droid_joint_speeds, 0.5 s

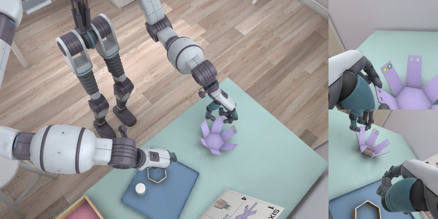R joints 63 53 -71 101 72 -49 -9, 654 -184 920, -1 -3 -100, 60 80 -3, 0, tips 45 96 117, 40 136 150, 7 50 80. L joints 19 13 -14 107 -4 -76 62, 681 176 864, 22 -29 -93, -79 -61 0, 20, tips 24 -30 133, 25 -85 135, 9 -55 86. Torso joints 562. Base. Camera 853 -400 1932, -31 35 -88, 68 73 6

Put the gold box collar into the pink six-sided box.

[0.00, 0.00, 0.00, 0.00, 0.00, 0.00, 0.00, 1.00, 0.000, 0.000, 0.000, 0.000, 0.000, 0.000, 0.000, 0.000, 0.000, 0.02, 0.02, 0.04, 0.13, 0.05, -0.14, -0.04, 0.79, 0.000, 0.008, 0.000, -0.001, -0.009, 0.000, 0.000, 0.000, 0.010, 0.000, 0.000, 0.000, 0.000]
